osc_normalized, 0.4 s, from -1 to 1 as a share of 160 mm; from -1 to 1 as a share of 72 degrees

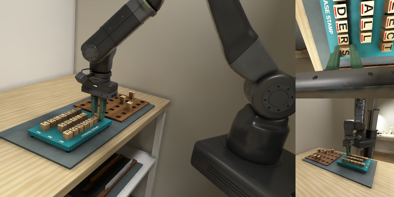R 436 320 56, 0 -1 -100, 84 54 0, 19. Base. Camera -258 613 403, 77 -54 -34, -53 -84 13

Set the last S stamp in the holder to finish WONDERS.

[-0.002, 0.000, -0.061, 0.000, 0.000, 0.000, 1.00, 0.000, 0.000, 0.000]
